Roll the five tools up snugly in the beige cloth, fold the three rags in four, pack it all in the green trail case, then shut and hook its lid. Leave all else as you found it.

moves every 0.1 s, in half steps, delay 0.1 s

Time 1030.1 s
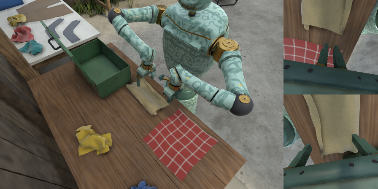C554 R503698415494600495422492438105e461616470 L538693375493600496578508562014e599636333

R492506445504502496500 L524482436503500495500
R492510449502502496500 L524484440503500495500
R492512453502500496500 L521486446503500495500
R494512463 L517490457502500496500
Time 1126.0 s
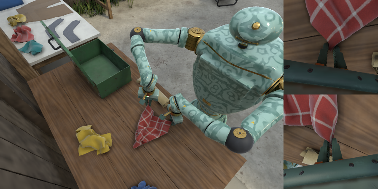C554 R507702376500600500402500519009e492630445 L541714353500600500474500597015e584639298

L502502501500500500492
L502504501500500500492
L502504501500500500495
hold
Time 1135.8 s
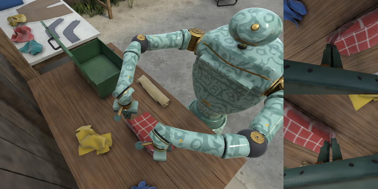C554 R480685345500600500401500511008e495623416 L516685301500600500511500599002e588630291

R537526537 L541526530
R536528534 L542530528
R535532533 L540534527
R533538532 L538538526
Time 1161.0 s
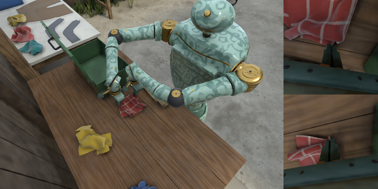C554 R460711382500600500437500578002e459637453 L486710403500600500437500578002e538651352

R500498500500500500540 L502498501500500500540
R502498501500500500540 L500498500500500500540
R502498501500500500512 L500498500500500500512
hold
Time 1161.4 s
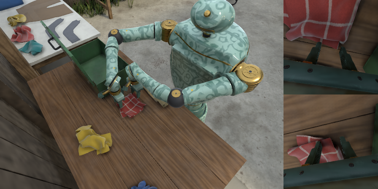C554 R460710383500600500437500578050e459637453 L486710403500600500437500578050e538651352

hold
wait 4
R501486498 L503472499
R501470498 L505446498
R503458499 L513434493500502500500
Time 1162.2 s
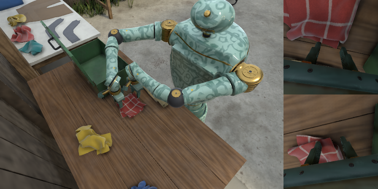C554 R460710382500600500437500578050e459637453 L486708403500600500437500578050e538649351

R502454501502502501500 L520438488
R499454497 L536448473501504498500
R498458495499500502500 L554458460499506497500
R497462487496500504500 L568464445499506497500
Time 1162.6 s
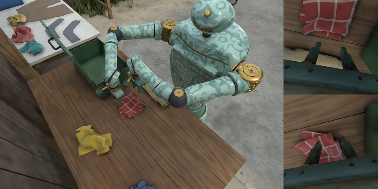C554 R460700382500600500438500578050e459632454 L490695400499600500439500579050e538641344

R493464478495500506500 L577470436501506498500e535482410
R489466465494500508500 L581478429501506498500e545490406
R485470454493500510500 L578486425499508497500e551492412
R484476452493500510500 L571492426499508497500e556496421
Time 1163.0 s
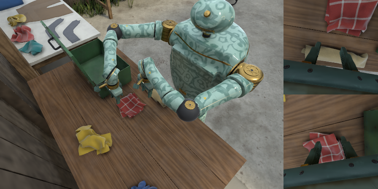C554 R458693378495600496438500578050e459628452 L506689387499600500443499582050e545637325

R486484453493500510506 L565498430499508497500e557500428
R488490453494500508500 L560500430499508497500e561504432
R490496454494500508500 L559502429499510497500
R491498455494500508500 L559500429499510497500
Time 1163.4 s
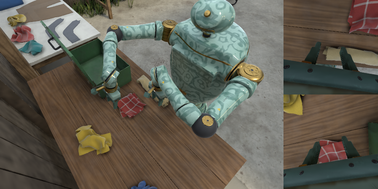C554 R455689367489599492438500578056e461627444 L519687371499600500448500585050e558637309

R494500454495500506500 L561500428501510498500
R494500454495500506500 L561500428501508498500e583510446
R495502453495500506500 L561502428499508497500e584512453
R494502454495500506500 L556500434499508497500e583508461
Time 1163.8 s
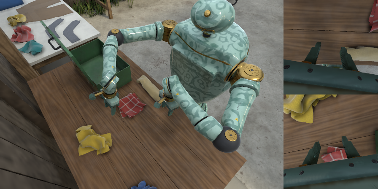C554 R453689357484598488438500578056e462628436 L532687356499600501454499589050e574638296

R496500460495500506500 L550500440498508499500
R497500467497500505500 L542500452498506499500
R499502475497500505500 L532500464499506497500
R500502487 L517500480
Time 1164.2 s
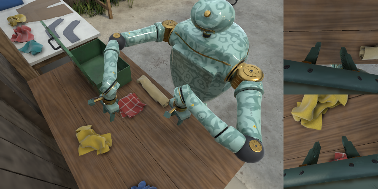C554 R452690348481597485438500578056e465629429 L542687343499600500459500591050e591640289

hold
hold
hold
R498504490501492498494
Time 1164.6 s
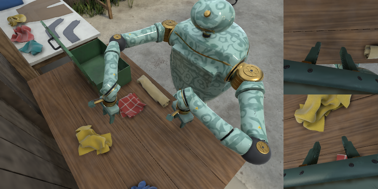C554 R452690346479597484438499578056e466629427 L544688340500600500460500592050e595640289

R494512477504484497500
R495522466504476496500
R494528463507470495500
R493534465507468495500
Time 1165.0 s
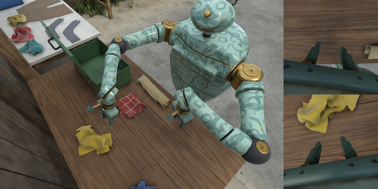C554 R451693342483597485430499571050e468631423 L544688340501600500460501592050e594639289

R494538468507470495500
R495542475507470495500
R495544479505470494500
R495548484504476497500
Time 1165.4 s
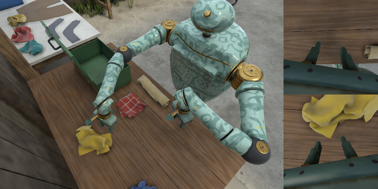C554 R450701335491599488415499553050e475637411 L544688340501600500460501592050e594639289

R497548487503486499500
R497542492
R499532497
R500516500499500502500
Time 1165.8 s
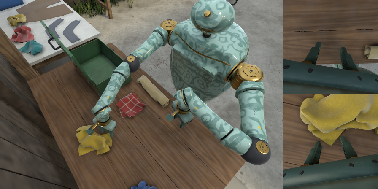C554 R449711332495599489410500543050e485644402 L544688340501600500460501592050e594639289

hold
hold
R500498500
hold
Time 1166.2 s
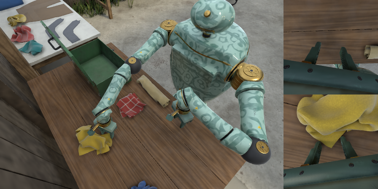C554 R449714332495599489410500543050e486645401 L544688340501600500460500592050e594639289

hold
hold
R500502500
R500504500
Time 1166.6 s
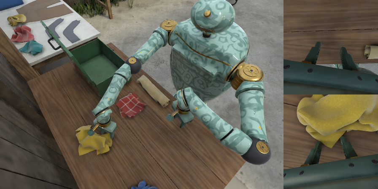C554 R449714332495599489410500543050e486645401 L544688340501600500460500592050e594639289

R500504500
R500504500500500500493
hold
R502500501
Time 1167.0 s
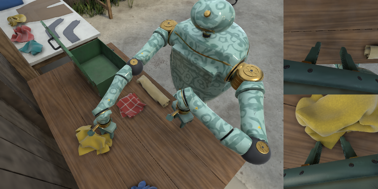C554 R449715332495599489410500543043e488646399 L544688340501600500460500592050e594639289

hold
R499502502500500500492
R500504500
R501504498
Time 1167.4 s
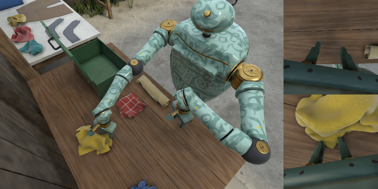C554 R449715332495599489410500543035e488646399 L544688340501600500460500592050e594639289

R500506500
R502506501500500500494
hold
R502504501500500500492
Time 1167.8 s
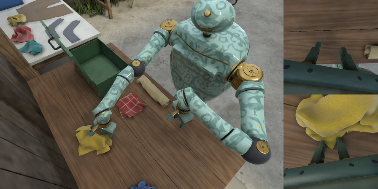C554 R449715332495599489410500543029e491647397 L544688340501600500460500592050e594639289

hold
R502504501500500500493
hold
R502504501500500500493
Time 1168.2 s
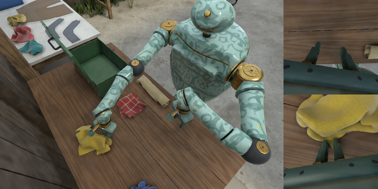C554 R449715332495599489410500543014e490646398 L544688340501600500460500592050e594640289

R502504501500500500493
R501504503500500500495
hold
hold
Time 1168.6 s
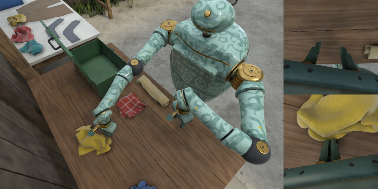C554 R449715332494599489410500543003e489646399 L544688340501600500460500592050e594639289

hold
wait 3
R500506500
hold
hold
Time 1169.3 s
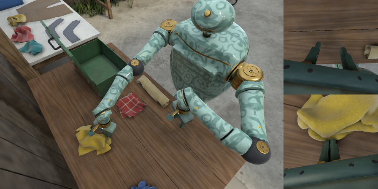C554 R449715332495599489410500543003e489646398 L544688340501600500460500592050e594639289

hold
R508490502501504498500 L498500490500502500500
R520478505501508498500 L498500481502504501500
R529468508501512498500 L497500474502508501500
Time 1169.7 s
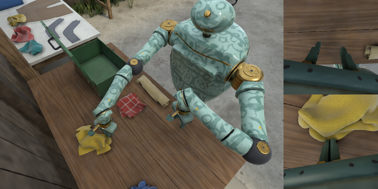C554 R450714332495599489411500545002e488646399 L544688339501600500461500592050e595640288

R546464515501516498500 L498500463499510502500
R559466516502520496500 L498500454499512502500
R568476516505520494500 L498500452500514500500
R573484515508518493500 L498500452500514500500
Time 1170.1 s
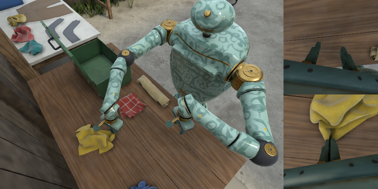C554 R460707335494599491417500555002e477640409 L543688331500600501468499595050e601641287

R581490512508518493500 L498500450500514500500
R584490511508518493500 L498500450498514499500e523512498
R588492511508518493500 L496500451498514499500
R587496510507518495500 L496500455499512502500
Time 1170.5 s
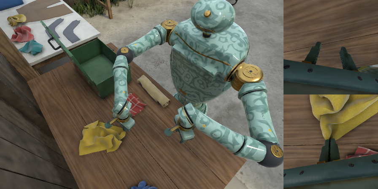C554 R477705337498600497425500566002e476637411 L543688320500600500479500598050e606643287

R571498507504514496500 L498498465499508502500
R547498504502508496500 L500500478500506500500
R523500503502504496500
hold
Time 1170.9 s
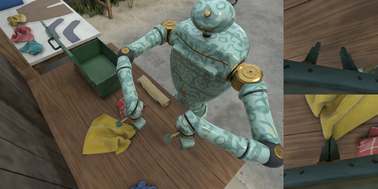C554 R489704338500600500431500572002e477636409 L542688313500600501485499599050e609644287

hold
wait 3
L499498502
hold
L501498503
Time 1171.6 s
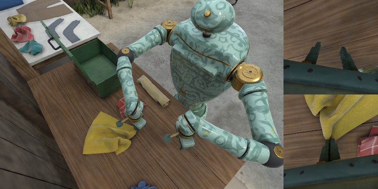C554 R490705338501600500431500572002e477637409 L542688313500600501485499599050e609644287

hold
hold
R508498493 L501500485500508500500
R520496483500502500500 L500498469500520500500
R531496475 L499498457500528500500
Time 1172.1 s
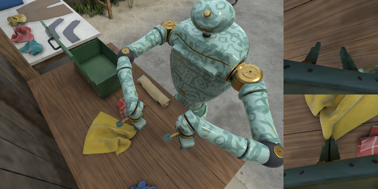C554 R490705338501600500431501572002e477637409 L542688312500600500487499599050e609644287

R534496472499502502500 L500500451500534500500
R536496473499502502500 L498500452500536500500
R537496476499504502500 L494498454500538500500
R538496479 L490498459497538501500
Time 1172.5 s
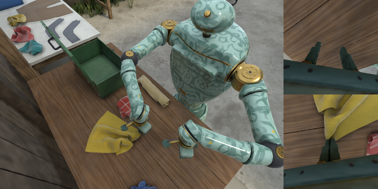C554 R497704332500600500432500573002e483637403 L541688302500600501511499599050e612645287

R536496482 L488500462497538501500
R534496486500502500500 L486500466500536500500
R531496491500504500500 L487498469500536500500e485516503
R529496497 L485498472497538501500
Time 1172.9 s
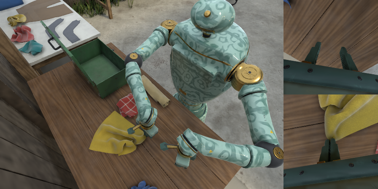C554 R505703328500600500433500574002e488637398 L538688294500600501538499592050e610647288

R529496501498502499500 L480500477497538501500
R524496506 L480500478500536500500
R522498509500502500500 L480498483500536500500
R523496512 L478500486500538500500
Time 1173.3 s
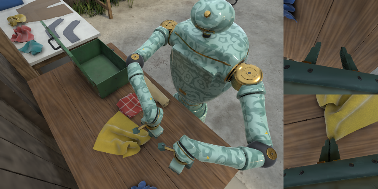C554 R510703328500600499434500575002e489637397 L535688288500600500562500578050e605650288

R526496515501502498500 L474502489500538500500
R525496517501504498500 L471502496499536502500
R526498520 L468502502497536501500
R529498522 L464504504500536500500
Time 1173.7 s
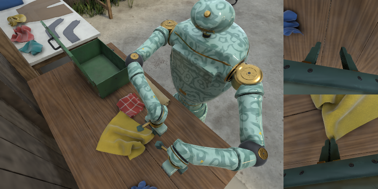C554 R515702331500600500436500577002e488636398 L529688286500600500582500558050e599653290

R531498523500502500500 L462506508500536500500e458520517
R533496523 L461508511499538502500
R535496524 L461508516499538502500
R533498523500502500500 L460506518500534500500
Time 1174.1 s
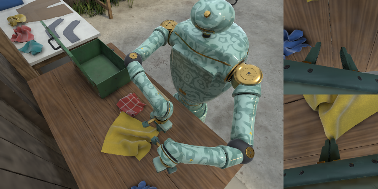C554 R522702336500600500437500577002e487636399 L521690287500600500594500533050e590656293

R528498523 L464506518498530499500
R524498519 L469504516499524502500e474498511
R518498514 L478502513499518502500e483494507
R512498508 L489500508
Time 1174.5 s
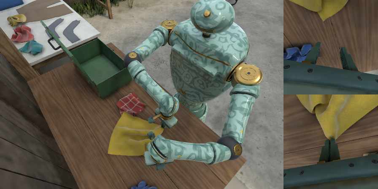C554 R528701340500600499437500578002e486636399 L513691291500600500599500511050e582657297

R504500504 L496500504
hold
hold
L495510513500494500492
